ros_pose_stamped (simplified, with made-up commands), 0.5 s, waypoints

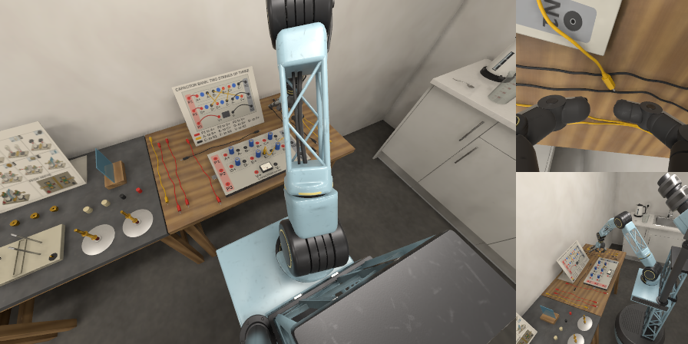R 695 -351 82, 11 -17 -98, 96 27 7, 24, tips 0 -25 158, 30 125 157, 0 22 160, -30 125 157. Base. Camera 5 173 789, 51 -24 -83, -43 -90 0
pose: {position: {x: 0.6950, y: -0.3506, z: 0.0815}, orientation: {x: 0.605, y: 0.790, z: -0.031, w: 0.096}}
gripper: {position: 0.0236}
thumb: {thumb_x: 0.0000, thumb_y: -0.0246, thumb_z: 0.1579}
index: {index_x: 0.0303, index_y: 0.1248, index_z: 0.1568}
middle: {middle_x: 0.0000, middle_y: 0.0223, middle_z: 0.1602}
ring: {ring_x: -0.0303, ring_y: 0.1248, ring_z: 0.1569}
base: {forward: 0.0000, left: 0.0000, turn_left: 0.000}

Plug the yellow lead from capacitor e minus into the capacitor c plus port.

pose: {position: {x: 0.7044, y: -0.3669, z: 0.0713}, orientation: {x: 0.608, y: 0.787, z: -0.031, w: 0.099}}
gripper: {position: 0.0234}
thumb: {thumb_x: 0.0000, thumb_y: -0.0244, thumb_z: 0.1579}
index: {index_x: 0.0303, index_y: 0.1244, index_z: 0.1573}
middle: {middle_x: 0.0000, middle_y: 0.0224, middle_z: 0.1601}
ring: {ring_x: -0.0303, ring_y: 0.1248, ring_z: 0.1563}
base: {forward: 0.0002, left: 0.0000, turn_left: -0.001}
